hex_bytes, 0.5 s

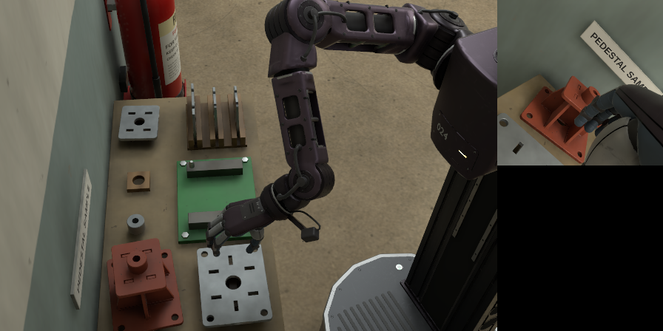R -15 943 614, -20 98 -3, -96 -20 -17, 49, tips 13 11 105, 18 72 106, 3 74 105, -10 75 102, -23 77 91. Base. Camera 1088, 1 76 65, 100 -1 0

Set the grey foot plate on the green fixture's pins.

8058A0AA779A7E68784D1800800800800800800800800800800800800800800800800800800
